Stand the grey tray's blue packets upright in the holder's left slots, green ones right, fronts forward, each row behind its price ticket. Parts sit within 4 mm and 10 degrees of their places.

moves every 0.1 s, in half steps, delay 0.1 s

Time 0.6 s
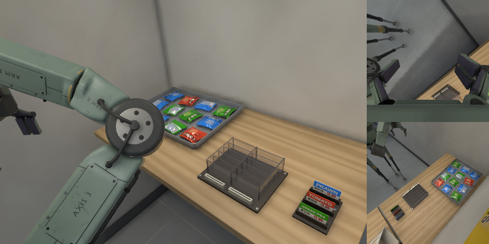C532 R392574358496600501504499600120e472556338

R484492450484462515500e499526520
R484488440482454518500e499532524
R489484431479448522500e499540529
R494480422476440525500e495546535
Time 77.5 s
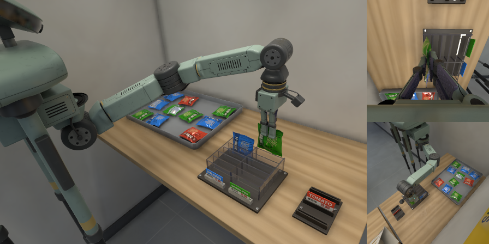C532 R554613406500600500430500429006e478576449

hold
hold
hold
hold
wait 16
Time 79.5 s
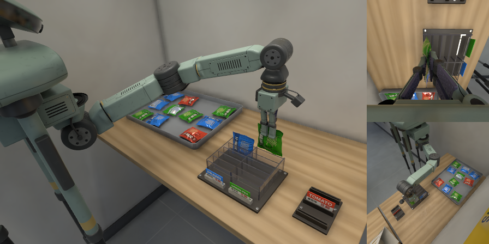C532 R554613406500600500430500429006e478576449

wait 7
R497502499499500503500
R497508497497500503500
R497524497497500503500
R499538498
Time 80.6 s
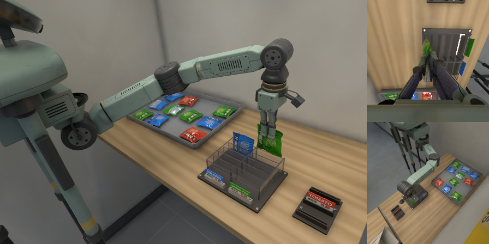C532 R554614406499600499430498429006e478577449

R499548498
R497550497
R498546501498500501500
R502540504
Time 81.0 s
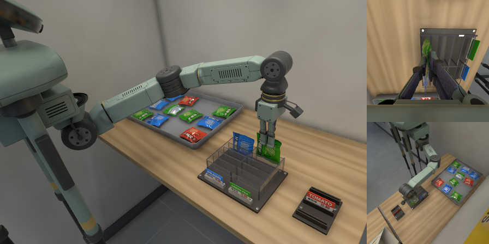C532 R553624405498600498430497429006e479583452

R503530503
R502522499
hold
R498502501500500500517
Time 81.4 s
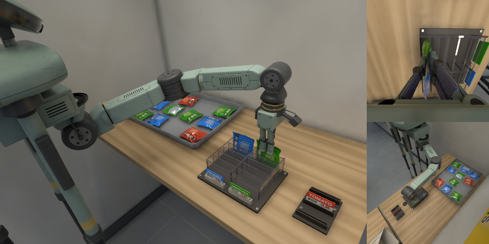C532 R554630406497600498430496429006e479585453

hold
R500500500
hold
hold
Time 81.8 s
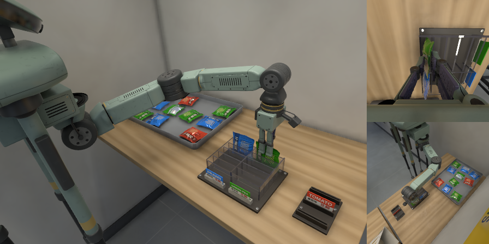C532 R553630406497600498430496429019e479585453

hold
hold
hold
hold
